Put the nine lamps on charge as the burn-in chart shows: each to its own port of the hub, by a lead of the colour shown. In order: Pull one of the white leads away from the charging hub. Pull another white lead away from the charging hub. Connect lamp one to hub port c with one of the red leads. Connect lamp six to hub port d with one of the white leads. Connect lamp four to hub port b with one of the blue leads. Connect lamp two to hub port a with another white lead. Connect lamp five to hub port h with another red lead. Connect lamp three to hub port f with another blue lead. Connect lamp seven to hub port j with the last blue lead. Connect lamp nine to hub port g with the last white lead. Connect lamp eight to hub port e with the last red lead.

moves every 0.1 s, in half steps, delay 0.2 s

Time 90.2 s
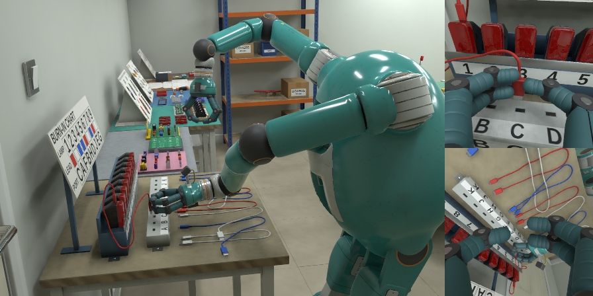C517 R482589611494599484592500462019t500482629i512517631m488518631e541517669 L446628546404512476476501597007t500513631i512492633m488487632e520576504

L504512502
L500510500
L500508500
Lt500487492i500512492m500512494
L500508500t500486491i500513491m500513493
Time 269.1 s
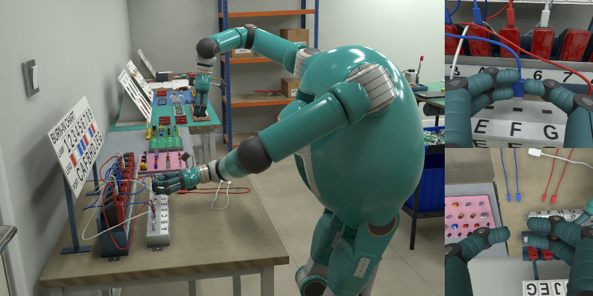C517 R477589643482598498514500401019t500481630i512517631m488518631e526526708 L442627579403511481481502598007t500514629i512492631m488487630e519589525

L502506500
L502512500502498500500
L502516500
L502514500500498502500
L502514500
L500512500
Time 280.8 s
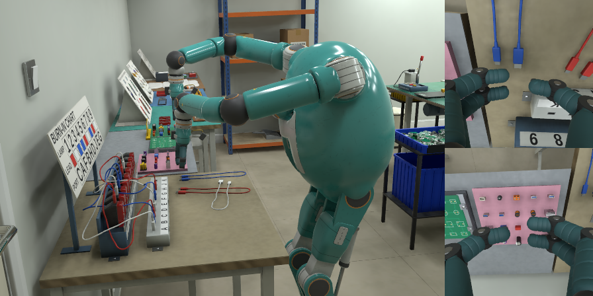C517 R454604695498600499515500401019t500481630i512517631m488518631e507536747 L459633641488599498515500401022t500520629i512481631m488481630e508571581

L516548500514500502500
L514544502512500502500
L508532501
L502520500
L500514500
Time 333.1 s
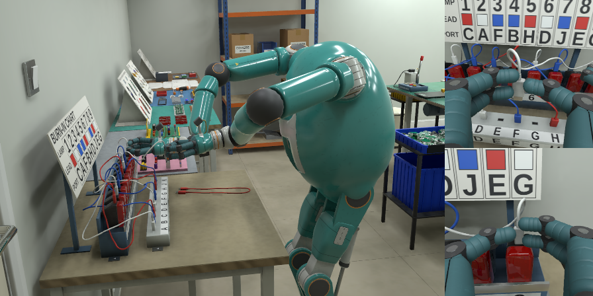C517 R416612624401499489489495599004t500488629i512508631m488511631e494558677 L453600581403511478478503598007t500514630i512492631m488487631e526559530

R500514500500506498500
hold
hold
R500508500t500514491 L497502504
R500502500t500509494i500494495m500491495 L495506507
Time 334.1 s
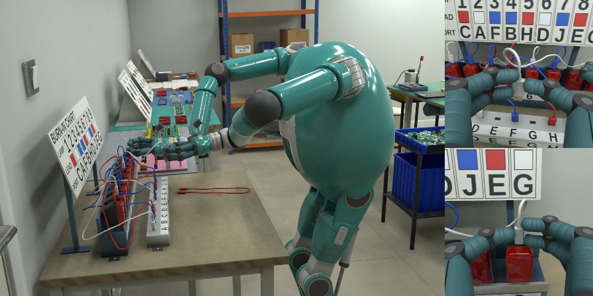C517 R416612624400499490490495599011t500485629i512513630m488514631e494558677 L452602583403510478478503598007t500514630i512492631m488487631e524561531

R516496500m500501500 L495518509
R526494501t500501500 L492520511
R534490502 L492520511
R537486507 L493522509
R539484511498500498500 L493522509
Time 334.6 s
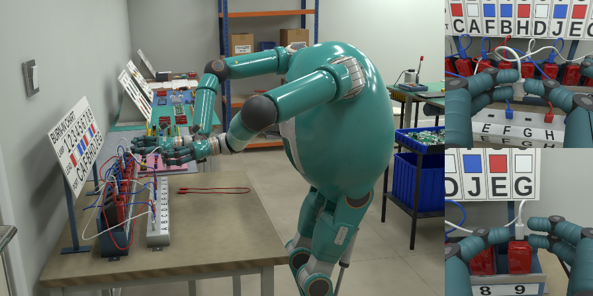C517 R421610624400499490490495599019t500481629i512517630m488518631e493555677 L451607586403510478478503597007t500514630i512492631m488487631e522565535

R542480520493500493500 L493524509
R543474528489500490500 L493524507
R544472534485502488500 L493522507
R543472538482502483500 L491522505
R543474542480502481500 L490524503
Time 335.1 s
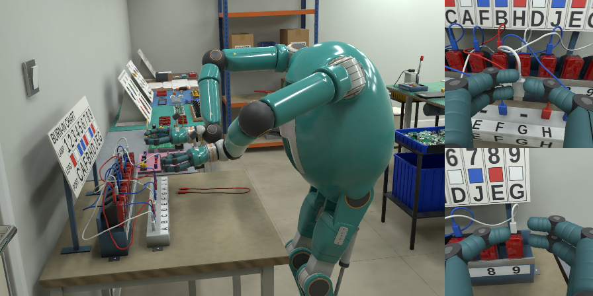C517 R431605629401503490490500599019t500482629i512517630m488518631e492546683 L449612588403510478478503597007t500514630i512492631m488487631e521569538

R539474541478504481500 L489528505
R535478541473506478500 L487530504
R531480540465508475500 L486530502
R529482542454512470500 L486532502
R526484544440520464500 L486530500502498500500
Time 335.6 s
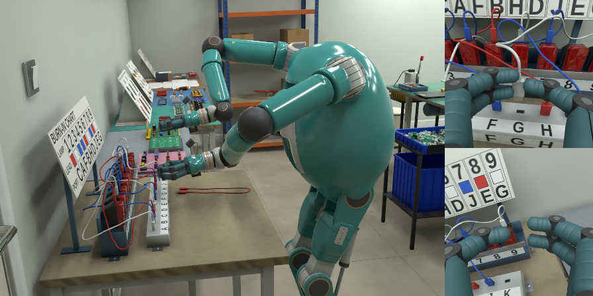C517 R444597641403521491497525597019t500482629i512517630m488518631e491535699 L445620589403510478478503597007t500514630i512492631m488487631e520573542

R524486546429530458500e520490591 L488522500
R522486547421538455500e524494590 L492516501
R520484545419546453500 L496510499
R520490545420554451500
R521484541423562454500
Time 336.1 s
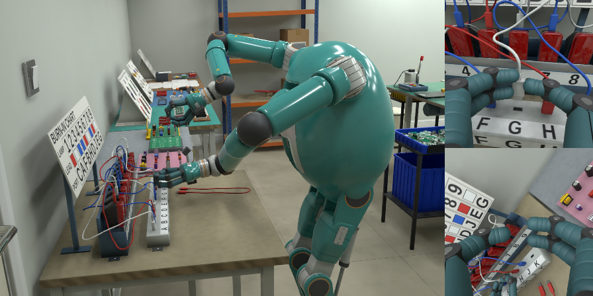C517 R451593654414551493538572559019t500482629i512517630m488518631e496532723 L442626590403510477477502597007t500514630i512492631m488487631e520577545

R523490537431566457500
R524492533443564460500
R524492529450564463500
R527494528456566466500e514496520
R529496526460566466500e514492518
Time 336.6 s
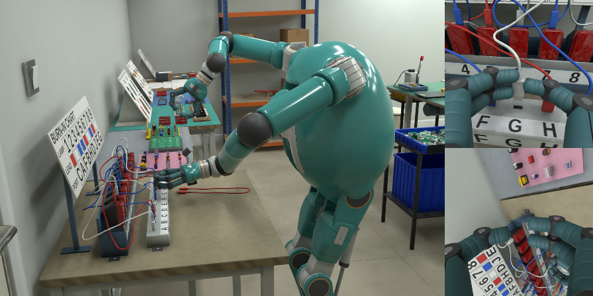C517 R458591664438579495577559474019t500482629i512518631m488517631e503533739 L442626589403510477477503597007t500514630i512492631m488487631e520578545

R533496525462570469500
R533496523468572470500
R531496522472572470500
R530496520478568471500
R528498518481562475500
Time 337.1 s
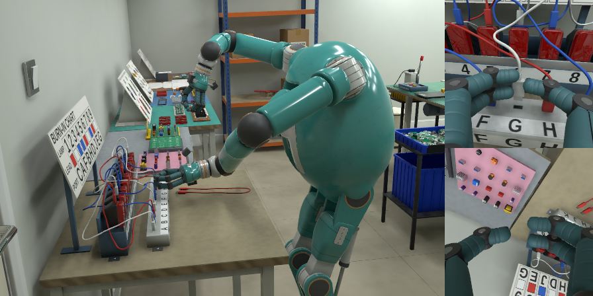C517 R466590670460592498555522419019t500482629i512518630m488518631e506532745 L442626589403510477477503597007t500514630i512492631m488487631e520578545

R526498516486556480500
R521498511492544483500e504492503
R515500506496532487500
R508500503497518494500
hold
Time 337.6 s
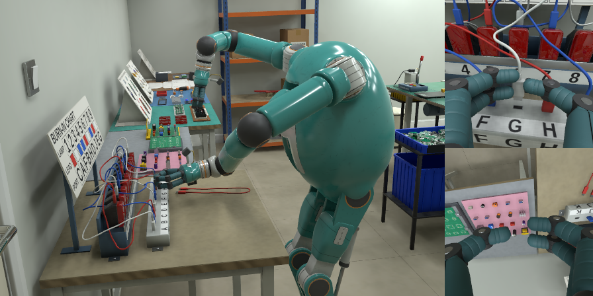C517 R475589675481598500502501400019t500482629i512518630m488517631e508532747 L442626589403510477477503597007t500514630i512492631m488487631e520578545

hold
hold
L498506500500498498500
L498512500
L498514502500498500500
L498514500500498500500
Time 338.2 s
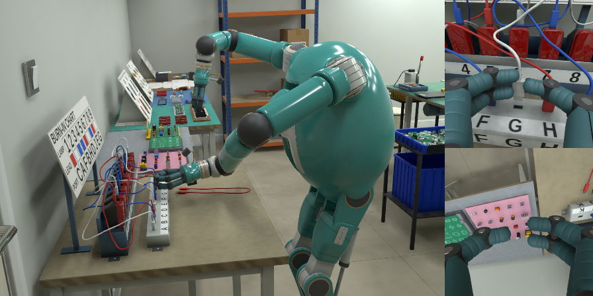C517 R475589676483598500497500400019t500482629i512518631m488517631e508531747 L442627589403511476476503597007t500514630i512492631m488487631e520578545

L498514500502498500500
L500512502
L500510502
L500508500t500487492i500510494m500511494
Lt500486491i500511493m500512493
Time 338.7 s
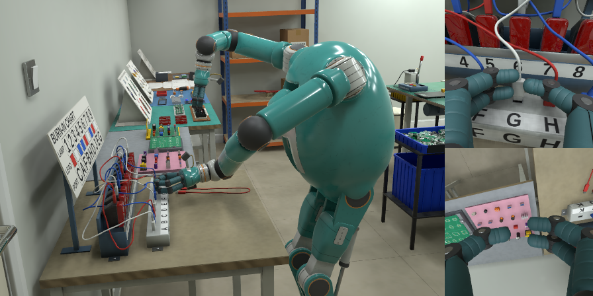C517 R475589675483598500497500400019t500482629i512518630m488518631e508531747 L442630590404511475475502597007t500514630i512492631m488487631e520581547

L498506498t500485490i500512492m500513493
hold
hold
L498506498498502500500
L498508498498506500500
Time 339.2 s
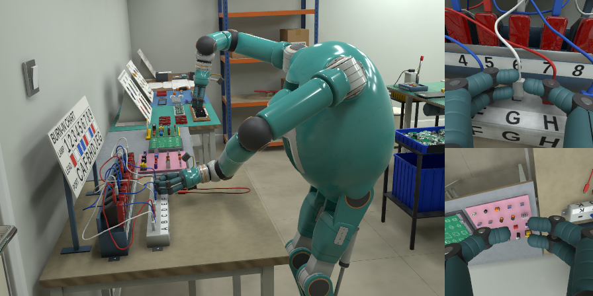C517 R475589676483598500497500400019t500482629i512518631m488518631e508531747 L442631590404511475475501597007t500513630i512492631m488487631e520581547

hold
L502510500498496502500
L500510500498490502500
L498512500500490498500
L498514500501494494500
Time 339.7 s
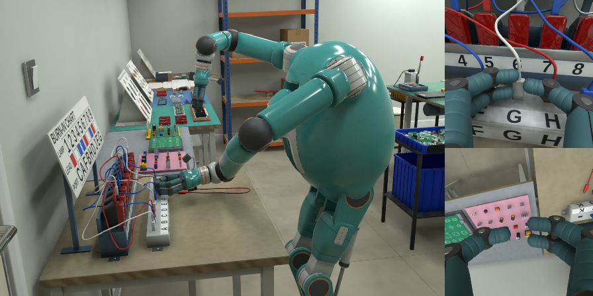C517 R475589675483598500497500400019t500482629i512518631m488517631e508531747 L442631590403510477477502597007t500513630i512492631m488487631e520582547

L498516500501502494500
L498518500501508496500
L500518498500510498500
L500516500500504500500
L500512500500496500500
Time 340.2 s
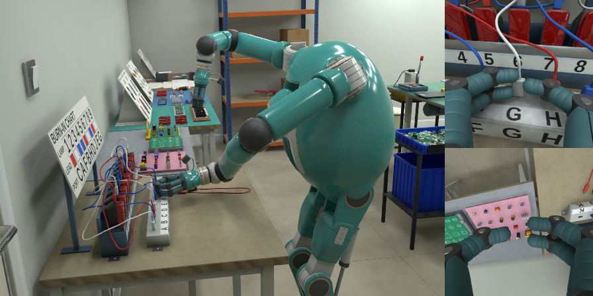C517 R476589676483598500497500400019t500482629i512518630m488517631e508531747 L442633590404511476476502597007t500513630i512492632m488487631e521582548

L500512500500494498500
hold
hold
hold
L498506500t500487491i500511493m500512493
L500502502t500495495i500502496m500505496e494494503
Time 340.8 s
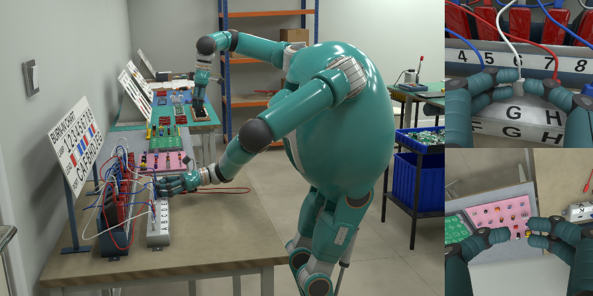C517 R476589676483598500497500400019t500482629i512518630m488518631e508531747 L442633590404511475475502597007t500513630i512492632m488487632e521583548

L500500502t500504500i500492499m500497499
L502498502t500507501i500489499m500494499
L506496501t500509502i500489501
L512496502t500507501i500494500
L526494505t500503499i500498500
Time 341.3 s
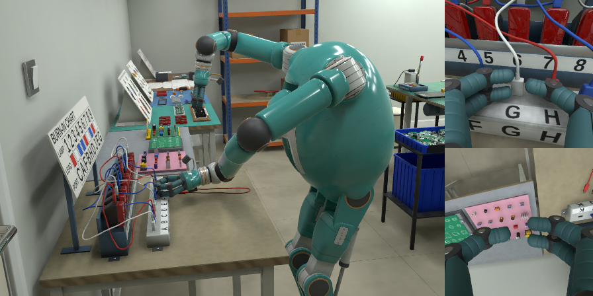C517 R475589676483598500497500400019t500482629i512518631m488518631e508531747 L442633590404512475475502597014t500516629i512486630m488484631e520582548

L539488509t500500499
L545480512502500500500
L545470514506500499500t500499500
L544454516511498495500t500499500
L544442518517496492500
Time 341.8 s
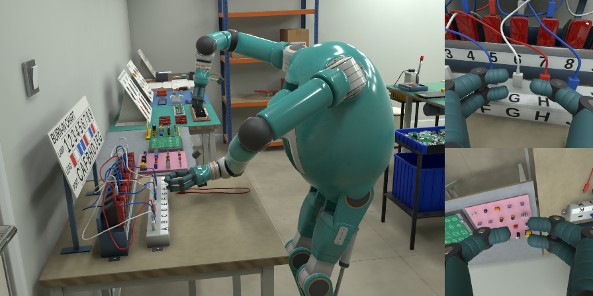C517 R475589676482598500497500400019t500482629i512518630m488517631e508531747 L451629592404512475475501597024t500521629i512481630m488481631e521581546

L538438519524496489500
L530440518530494488500
L516450518536492487500
L504462517543488483500
L498468518557480481500
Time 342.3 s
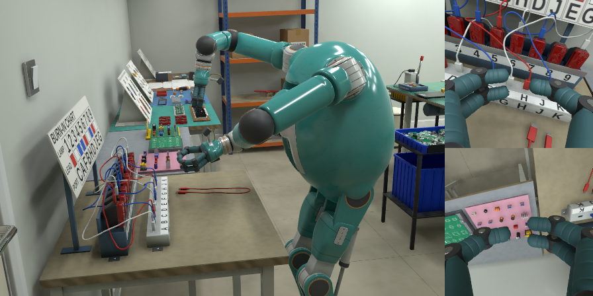C517 R475589676482598500497500400019t500482629i512518631m488518631e508531747 L462613597407526476471482594023t500520629i512481630m488481631e521575541

L495470520571470479500
L493472521582458477500
R498502500 L491476521588448473500
R494506497 L493480521587438471500
R491510495500500498500 L493484519580430472500
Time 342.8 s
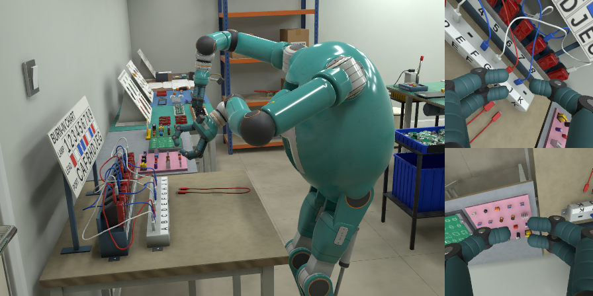C517 R475589676482598500497500400019t500482629i512518631m488517631e508531747 L461605603422559480441440554023t500520629i512481630m488481631e522576540

R485512492501500496500 L494490515572428473500e485510536
R481514489501500496500 L494498511562428474500e482470516
R478516485501500494500 L493510509554424477500e479448503
R476520485499500494500 L493524507550420476500e485462504
R474524484499500494500 L495538505546416476500e490490511
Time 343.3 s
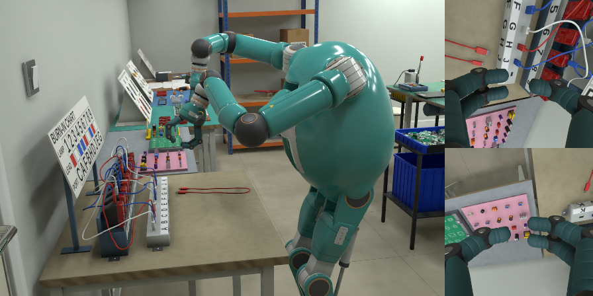C517 R472592673485599501497500400019t500482629i512518631m488517631e506533744 L460603607452587490421452462023t500520629i512481630m488481631e518579549

R472520484499500494500 L495544505539418477500e496510516
R472522482501498494500 L497550506529426478500e499526522
R472522482501500494500 L497552504523438481500
R472522484499500494500 L497552504514454486500
R474520484499500496500 L497552504509466491500
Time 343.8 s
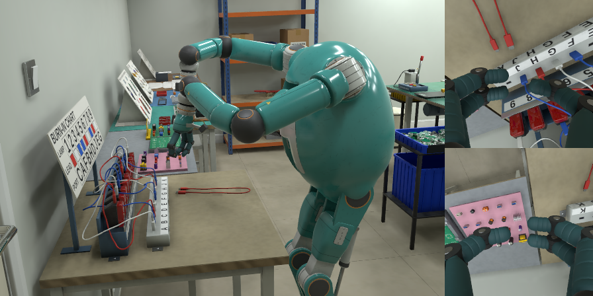C517 R464598669492600501498500400019t500482629i512518631m488518631e501537737 L460615609478598497466490406023t500520629i512481630m488481631e516577552

R478518487501500496500 L499554504507474493500
R479516489501500496500 L500554502505480495500
R483514490501500496500 L500548500503486496500
R487512492 L500536502502490498500
R492506497 L500520500
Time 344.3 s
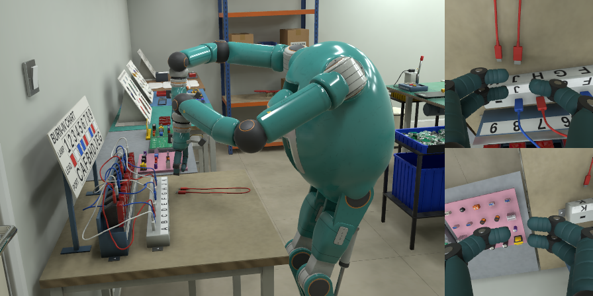C517 R458603665497600500497500400019t500482629i512518631m488517631e497541730 L459630610487599500494499400023t500520629i512481630m488481631e518585557

hold
hold
hold
hold
L504522499506504499500
L510544497512506498500
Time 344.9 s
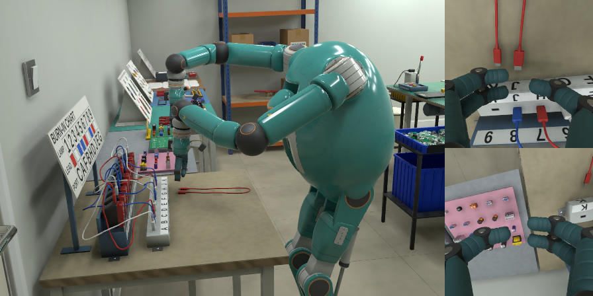C517 R457604664498600501497501400019t500482629i512518630m488518631e496542728 L459633610487599500497500400023t500520629i512481630m488481631e519588557

L511550495512504498500
L508542499510504499500
L504532501
R500500500 L502522500502502500500
L500512500
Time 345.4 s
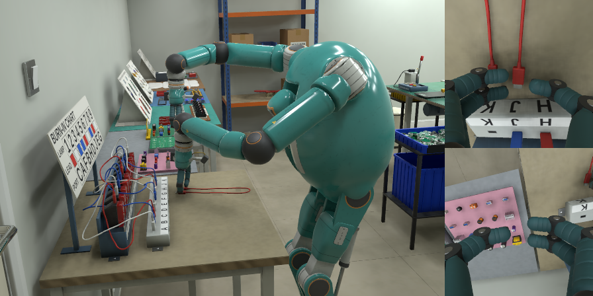C517 R457604664498600501497501400019t500482629i512518631m488517631e496542728 L461644610489599510493509401023t500520629i512481630m488481631e523593555

L500508498
L499504490
L500502482
L499500478
L499500478
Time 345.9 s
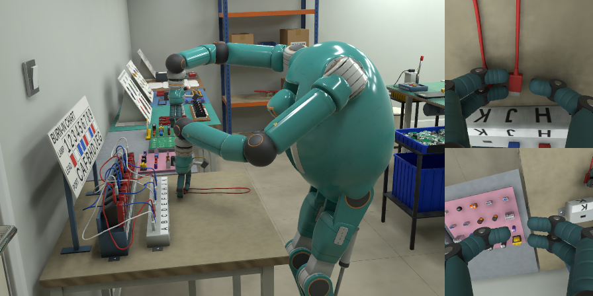C517 R457604664498600501497501400019t500482629i512518631m488517631e496542728 L461647608489599510492509401023t500520629i512481630m488481631e524595554

L502502486496498499500
L504502499490498501500
L505502505488500502500
L505504505488500500500
L506504503492500501500
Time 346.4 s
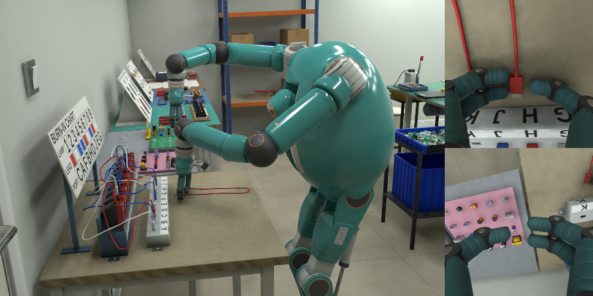C517 R457604664498600501497501400019t500482629i512518631m488518631e496542728 L462647605489599507493506400023t500520629i512481630m488481631e525594552

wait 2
Li500499502
hold
Li500498502
hold
L502502500i500498502
hold
L500502500i500497502
hold
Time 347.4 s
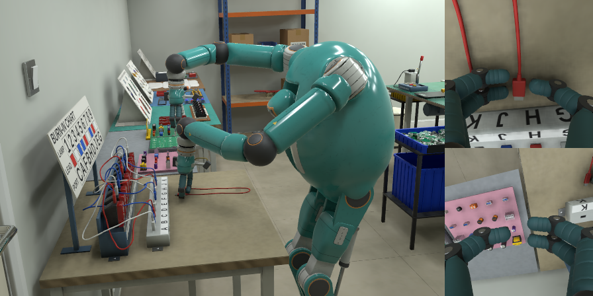C517 R457604664498600501497501400019t500482629i512518631m488517631e496542728 L463647606488599501493500400022t500520629i512482630m488481631e524594553

Lt500496500i500502502m500504500
L500504500t500495500i500504501m500505500
Li500504501m500505500
L500506498t500496500i500505500m500505500
Li500504501m500505500
Lt500502500i500504501m500500499
Li500504501m500499500
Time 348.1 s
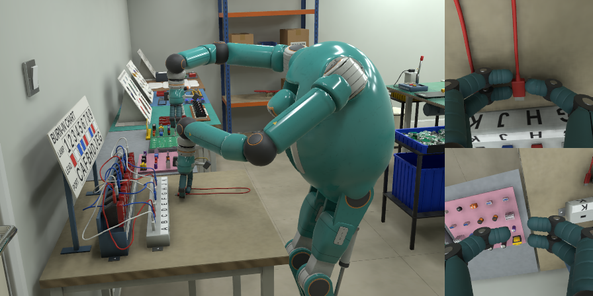C517 R457604664498600501497500400019t500482629i512518630m488517631e496542728 L463647606488599501493500400014t500516629i512485630m488485631e524594554

Li500504501
Li500504501
Li500504501
Li500504501
Lt500496499i500501500m500502499
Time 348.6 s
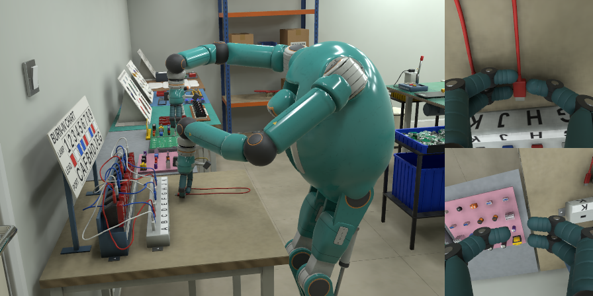C517 R457604664498600501497500400019t500482629i512518631m488517631e496542728 L463647606488599501493500400012t500517629i512491630m488486631e524594554

Lt500490496i500504498m500507497
Lt500486492i500508495m500511494
Lt500486491i500510494m500511494
Lt500487492
L500496500i500510495
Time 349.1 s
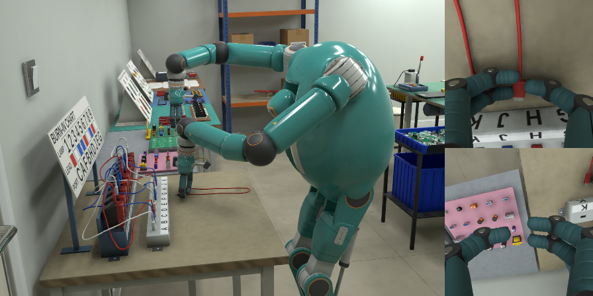C517 R457604664498600501497501400019t500482629i512518630m488518631e496542728 L463647606488599501493500400008t500515629i512493629m488487630e524594554

L500488498t500487492m500511494
R500500500498500498500 L503470490500500500500t500486492
R500500498 L509454477
R502508488500500500500 L515446464
R503518474 L518448452500498498500
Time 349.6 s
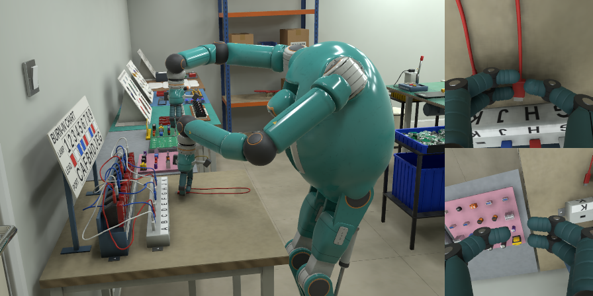C517 R457604664498600500497500400019t500482629i512518631m488517631e496542728 L463644605488599501493500400007t500514629i512493630m488487630e524593552

R506532456 L521456444500488498500i500511494m500512494
R508542439e484518452 L524468439500478498500
R512552423e482524437 L527474433500466498500e527488451
R512556413e483532427 L527476431498456500500e527476445
R514564409e486538420 L524484443500458500500e524478455
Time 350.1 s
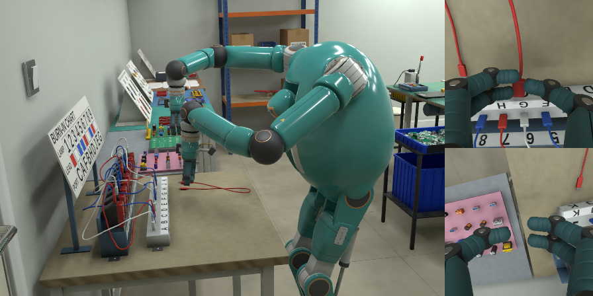C517 R458611655499600500497500400019t500482629i512518631m488517631e493545721 L469631591488599500502500400007t500514629i512493630m488487630e528589540

R514564407e493538414 L518490456500464500500e521480464
R514562411e499538417 L509496475500480500500
R511556419498500500500e505536420 L503498492
R511548433 L502500500500500498500
R507534448
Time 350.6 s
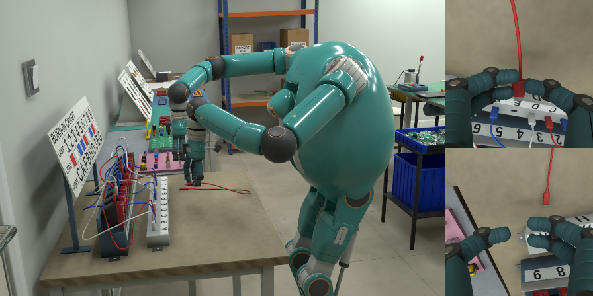C517 R462627630498600500497500400019t500482629i512518631m488518631e490555698 L474627577488599496534500406007t500514629i512493630m488487630e534584529

R504520470
hold
R500500500
hold
hold
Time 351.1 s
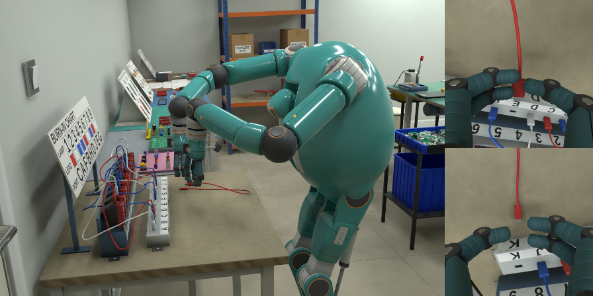C517 R464635618499600500497500400019t500482629i512518631m488518631e492561686 L474627577489599496534500406007t500514629i512493630m488487630e535584529

hold
hold
R506522501500502500500
R512546502500504500500
R514554502502504500500 L500502500
R510546499502504502500
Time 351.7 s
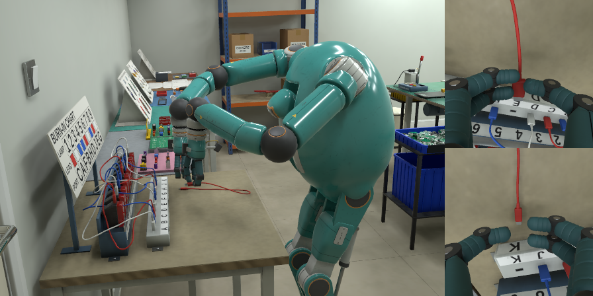C517 R465638619499600499496499400019t500482629i512518631m488518631e492562686 L474627577489599496534500406007t500514629i512493630m488487630e534584530

R506536499
R502524500
R500514502
R500510500
hold
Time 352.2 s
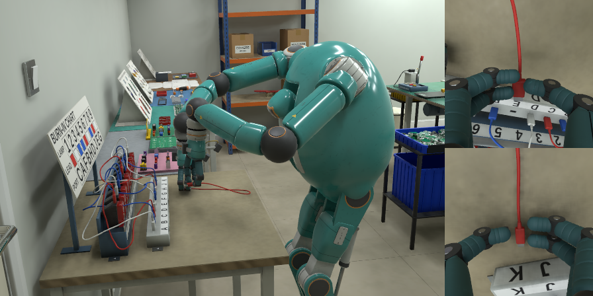C517 R466648619498600500494500400019t500482629i512518631m488517631e494568685 L474627577489599496534500406007t500514629i512493630m488487630e535584530

hold
R500504500t500504500i500496500m500496500
Rm500495500
Rt500504500i500496500m500495500
Rt500503501i500496501m500495500
Rt500503501i500496501m500495500
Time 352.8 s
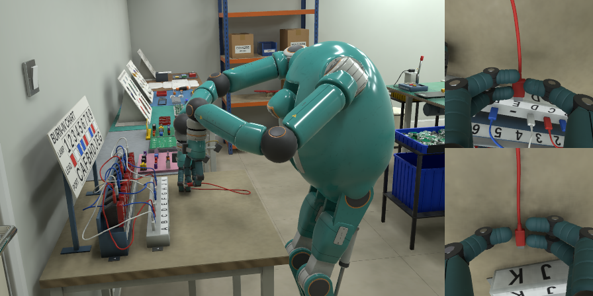C517 R466649619498600500494500400013t500485629i512515630m488515631e494569685 L474627577489599496534500406007t500514629i512493630m488487630e535584530

Rt500498501i500496501m500500501
Rt500497500i500495500m500501500
Ri500495500
Ri500495500
Ri500496501
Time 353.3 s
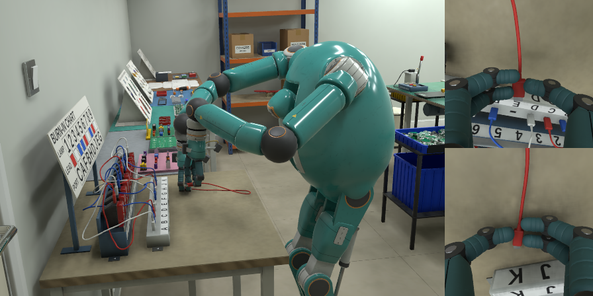C517 R466649618498600500494500400008t500486629i512510630m488511631e494569685 L474627577489599496534500406007t500514629i512493630m488487630e535584530

Rt500506498i500498499m500496498
Rt500511495i500494496m500491496
Rt500515492i500491494m500488494
R500504502
R500502502
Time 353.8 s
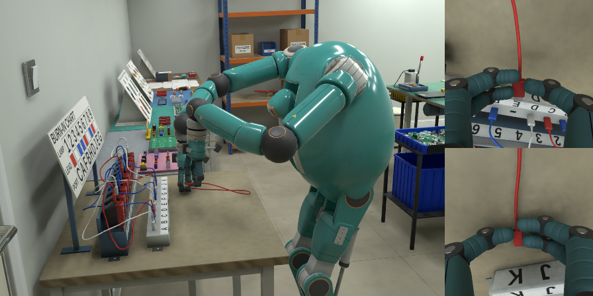C517 R466649618498600500494500400005t500486629i512506630m488511630e494569685 L474627577489599496534500406007t500514629i512493630m488487630e535584530

R500498500t500513492i500490494m500488494
R500488500 L498498500
R502468498500498500500 L500486498
R502446498500494500500e491464509 L501472496500502502500
R502426500500490498500e489452511 L501456494500506500500e492460485
R502412500500488498500e490448513 L501442492498506500500e490442481
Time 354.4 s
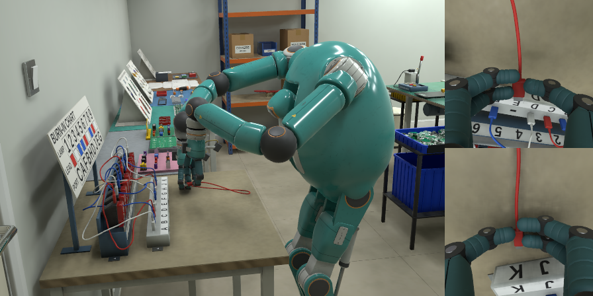C517 R466647619498600500494500400004t500487629i512506630m488511630e493567686 L474627577489599496534500406007t500514629i512493630m488487630e534583529

R500404498500488500500e492446511 L499434490500506500500e492434481
R502404498500490500500e495448507 L501436490500506498500e494438483
R502408498500490498500e497450504 L501436490500506500500e496438485
R501408496500492498500e500450502 L501438490500506500500e498444488
R501408496500494500500e502450498 L500438488e499448490
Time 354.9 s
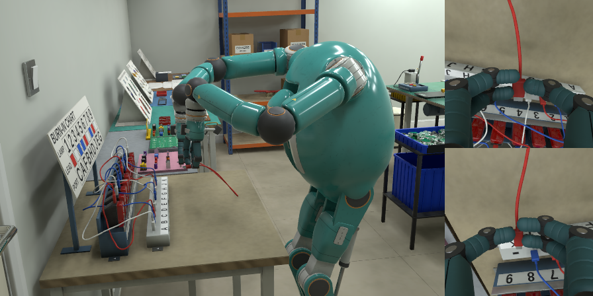C517 R467622618498600500505500400004t500487629i512506630m488510630e491553689 L474610575488599496529500404007t500514629i512493630m488487630e532569525

R501408496500494500500e503450496 L500438486500504498500e501444492
R501408496500492500500 L500438488e503448494
R501418496 L499444490500504500500e503454494
R499434496500496498500 L499454490e505456495
R498456498 L499468492e503470496
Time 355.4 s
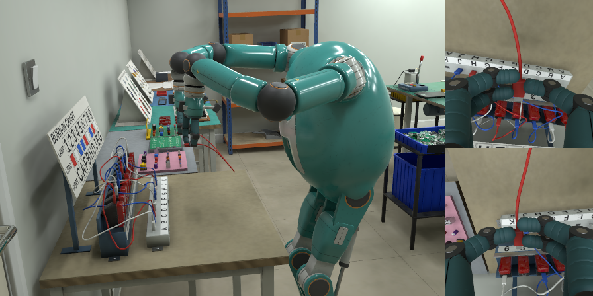C517 R467596617498600500512500401004t500487629i512506630m488510630e492539689 L475593572488599497525500403007t500514629i512493630m488487630e532554522

R500472498500498500500 L499482496e502484500
hold
L500498500
hold
hold
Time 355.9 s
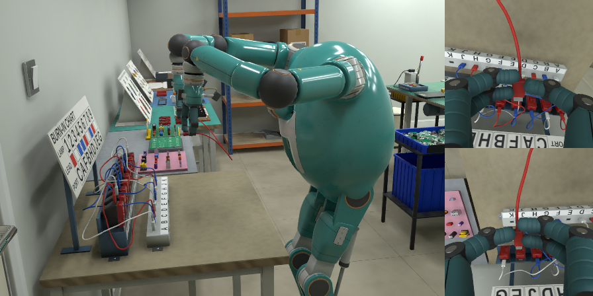C517 R467585617498600500514500401004t500487629i512506630m488510630e493533687 L475585570488599497524500403007t500514629i512493630m488487630e533547521

hold
hold
L500498502
hold
hold
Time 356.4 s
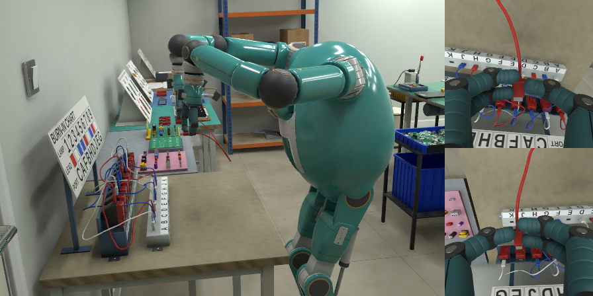C517 R467585617498600500514500401004t500487629i512506630m488510630e493533687 L475585570488599497524500403007t500514629i512493630m488487630e533547521

hold
hold
hold
R500502500501476508500 L498502498495526505500
R498502500502448516500 L497502496490554511500
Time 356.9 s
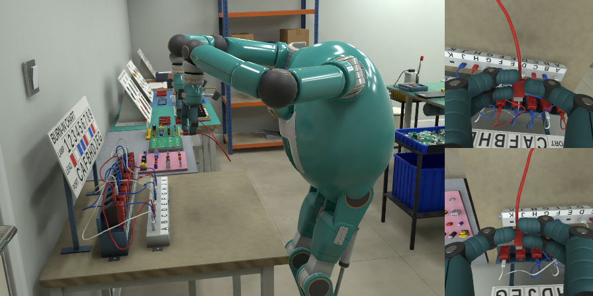C517 R467585617498600500514500401004t500487629i512506630m488510630e493533687 L475585570488599497524500403007t500514629i512493630m488487630e533547522

R498502500503432521500 L495504493484570514500
R498504500507426525500 L495504493480578517500
R496506499512420530500 L495506495473584519500
R494506499516414532500e500488518 L493506495467588520500
R494506501524412535500 L493510495463590519500
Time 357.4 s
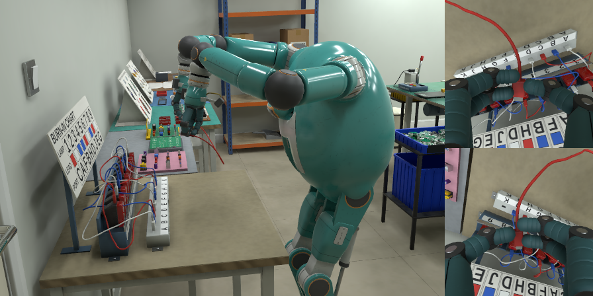C517 R466586617481598498563511423004t500487629i512506630m488510630e492533691 L473586569473596494468485406007t500514629i512493630m488487630e536547519

R494508501529412538500 L491510495457588521500
R490508499535416541500 L491508495453584522500
R488508498539420541500 L491510495449580519500
R490508499541426542500 L491510495447572519500
R488510500545434542500e507476495 L488510496449564521500
